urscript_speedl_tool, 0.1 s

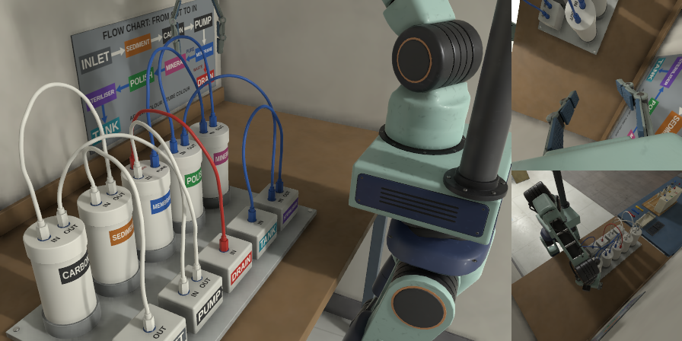R -133 323 1212, 2 100 -10, -98 0 -18, 87. Base. Camera 626, 0 48 88, 100 -1 0

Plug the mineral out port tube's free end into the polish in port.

halt
